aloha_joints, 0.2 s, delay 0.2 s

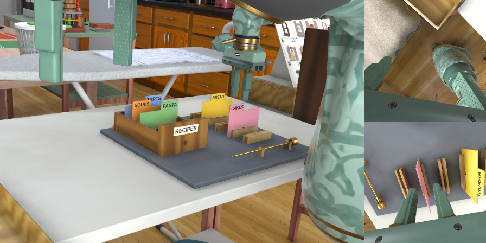R joints 86 74 -93 113 -126 95 -53, 407 -376 127, 0 0 -100, 90 -43 0, 28. L joints 151 87 -123 125 157 -136 91, 324 398 321, 0 0 -100, 0 -100 0, 110. Torso joints 353. Base. Camera 39 786 407, 40 -87 -29, -90 -43 7
[2.643, 1.514, -2.139, 2.184, 2.735, -2.370, 1.585, 1.00, 1.498, 1.295, -1.616, 1.972, -2.203, 1.656, -0.930, 0.25, 0.353, 0.000, 0.000, 0.000]

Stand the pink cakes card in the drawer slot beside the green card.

[2.644, 1.514, -2.139, 2.185, 2.735, -2.370, 1.587, 1.00, 1.486, 1.360, -1.618, 2.001, -2.197, 1.641, -0.955, 0.25, 0.353, 0.000, 0.000, 0.000]
